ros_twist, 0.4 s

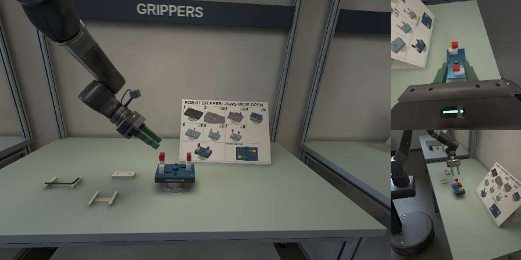R 539 -149 169, 5 -77 -64, -100 -7 0, 39. Base. Camera -1 -278 396, 95 0 -32, 1 -100 4

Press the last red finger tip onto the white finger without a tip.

twist: {linear: {x: -0.001, y: 0.035, z: 0.091}, angular: {x: 0.00, y: 0.01, z: 0.01}}
gripper: {position: 0.047}
cmd_vel: {linear: {x: 0.000, y: 0.000}, angular: {z: 0.000}}
